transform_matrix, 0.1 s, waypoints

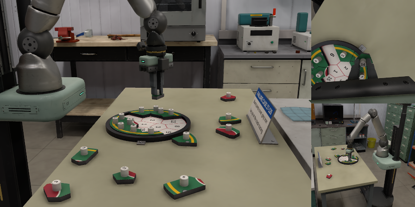R 449 10 81, 1 0 -100, 65 76 1, 16. Base. Camera 599 -1070 354, -14 95 -28, 99 14 -2
matrix: -0.761 0.649 0.006 0.449 0.649 0.761 0.005 0.010 -0.001 0.008 -1.000 0.081; gripper: 0.016
base: 0.000 0.000 0.000

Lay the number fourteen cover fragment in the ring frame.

matrix: -0.521 0.853 0.007 0.452 0.853 0.522 -0.001 -0.068 -0.004 0.006 -1.000 0.081; gripper: 0.000
